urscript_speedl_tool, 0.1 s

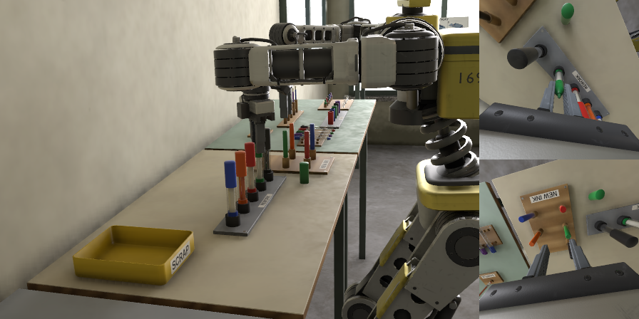R 113 302 1497, 0 100 0, -28 0 -96, 40. L 28 346 1301, 0 100 0, 35 0 -94, 17. Base. Camera 464, -1 28 96, 100 5 0

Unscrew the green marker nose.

speedl(in_tool([0.000, 0.000, 0.000, 0.00, 0.00, 0.00]), a=5) # right
rq_move(163) # right
speedl(in_tool([0.000, 0.000, 0.000, 0.00, 0.00, -2.10]), a=5) # left
rq_move(255) # left
set_base([0.000, 0.000, 0.00])
